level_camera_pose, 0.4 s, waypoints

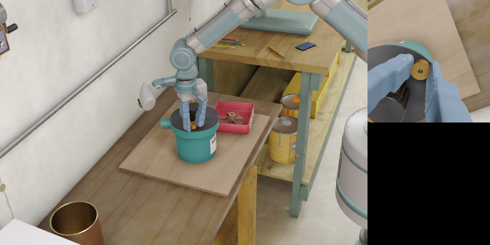R -37 847 1260, 0 100 0, -93 0 -37, 24. Base. Camera 1017, -4 55 83, 100 6 0
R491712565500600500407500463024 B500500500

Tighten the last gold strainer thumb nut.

R490712566501600500400501499000
